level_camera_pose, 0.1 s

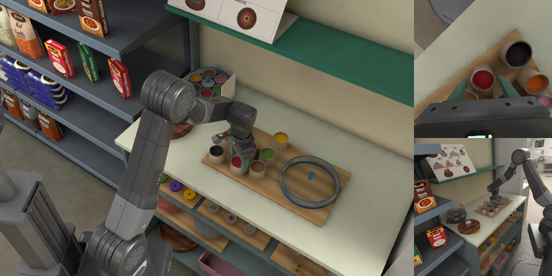R 108 1137 883, 0 100 0, -39 0 92, 70. Base. Camera 1200, 0 75 66, 100 0 0
R527784471500600500461500592070 B500500500

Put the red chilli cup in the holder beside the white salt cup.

R527787471
